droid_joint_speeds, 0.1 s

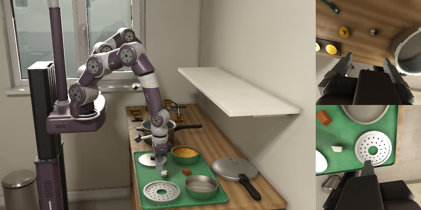R joints 35 37 21 102 0 20 -35, 366 -398 974, -1 1 -100, -1 -100 -1, 0. L joints 23 37 12 105 0 26 -22, 420 339 1015, 0 0 -100, 2 -100 0, 94. Torso joints 839. Base. Camera 174 -1520 1601, 16 94 -29, 99 -16 0

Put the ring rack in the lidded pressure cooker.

[0.11, 0.51, 0.01, -0.44, 0.00, -0.08, -0.11, 1.00, 0.00, 0.00, 0.00, 0.00, 0.00, 0.00, 0.00, 0.00, 0.000, 0.000, 0.000, 0.00]
